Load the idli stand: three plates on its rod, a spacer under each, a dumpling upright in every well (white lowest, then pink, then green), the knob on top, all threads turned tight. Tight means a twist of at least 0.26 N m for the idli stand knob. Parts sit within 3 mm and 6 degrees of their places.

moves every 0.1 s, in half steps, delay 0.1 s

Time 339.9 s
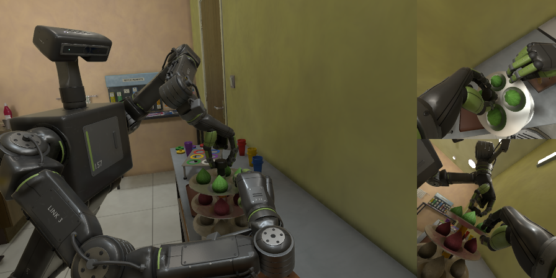C515 R516575400495543590498410543011t515533624i523559625m506559625r490540566l479539560e448580348 L505561416500600501406500465031t515479625i524433626m506432626r490460566l478461559e480492482

Rt500503500i500495500m500496500 Lt501485497i499505499m500506498r500500497l501500497
Rt500503500i500495500m500495500 Lt501488497m500505498
Rt500501500i501500500m501500500 Lt500489498i499505499m500506499r500500497l501500497
Rt501504499i500498499m500499499r500500499 Lt500490498m500506498r500500497
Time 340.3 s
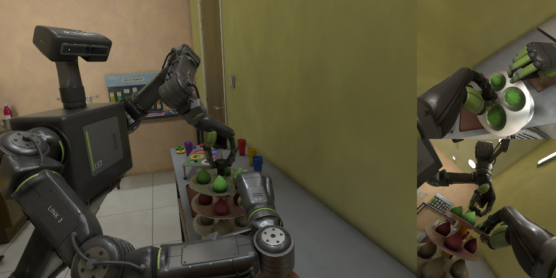C515 R516575400495543590498410543004t515536624i524555626m506555626r490540566l479539560e448580348 L504561416500600501406500465029t515476624i524433626m506432625r490460563l479461557e480492482

Rt501510497i499496498m500496498r500500497l500500498 Ll500500498
Rt501513495i498493497m499493497l501500497 Lr500500497l500500498
Rr500500497
Rt501512496i498492498m499493497r500500497l501501497 Lt500489498r500499497l500499498
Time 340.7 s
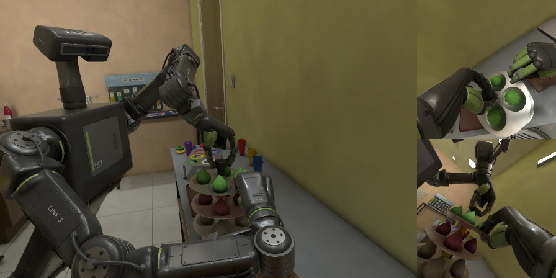C515 R516575400495543590498410543002t515538624i524554625m506555625r490540564l479539558e448580348 L505561416500600501406500465028t515477624i523433626m506433625r490460560l479460554e480492482

Rr500500497
Rr500500497l500500498 Lt500488497i500505498l500499498
Rt502513496i499493497r500500497l500500498 Lr500499499
L498498503500506500500t501482496i499508498m500508497r500498499l500499499
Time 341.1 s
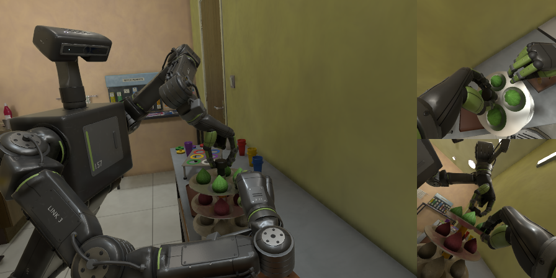C515 R515575400495543590498410543001t515538624i523554626m506554625r490540561l479540555e448581348 L505561416500600501406500465028t515476624i524433625m506433625r490459557l478459552e480492482

Rr500501497l500501498 L498498503500524500500t502472491i498514496m500514495l500499500
L498500503500540500500t503464486i497518494m499517493
L498502503500546500500t503462484i497519493m499519492
Rr499501499l500501499 L499502502500546500500t503460482i497520492m500520491e508506543
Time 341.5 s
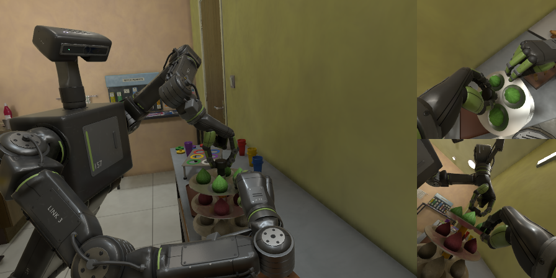C515 R515575400495543590498410543001t515538624i524554625m506554625r491541557l479540552e448581348 L504561416500600501402500481027t516475624i524434625m506433625r490458557l478458551e481493486

L501504503500546500500t502461483r499499499l500500499
L500504504500548500500
Rr500501499 L499506502499548502500t501460482i497520493
L499506502499548502500
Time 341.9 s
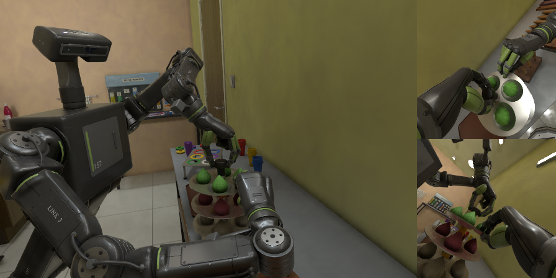C515 R515575400495543590498410543001t515538624i524554625m506554625r490542557l478541551e448581348 L504561416501600501401500515026t518475624i524434625m507434625r490457556l478458551e482494495

L499508502500548500500e509520541
L499510502500548500500e509520539
L499510502500548500500
L499510502500542500500
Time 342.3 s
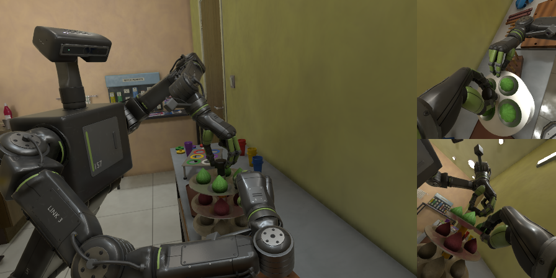C515 R515575400495543590498410543001t515538624i524553625m506554625r490542556l478541551e448581348 L504561416501600501412500548026t518475624i524434625m507434625r490457556l478458551e484498504

L499510502500524500500t498460483m498519492
hold
hold
hold
